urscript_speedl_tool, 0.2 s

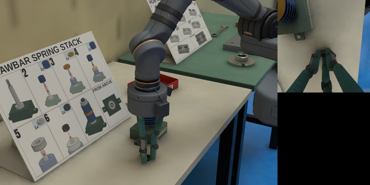R 20 616 952, 0 100 0, 100 0 9, 18. Camera 631, 0 41 91, 100 0 0

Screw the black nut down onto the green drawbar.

speedl(in_tool([-0.001, -0.001, -0.070, 0.00, 0.00, 0.00]), a=5)
rq_move(255)
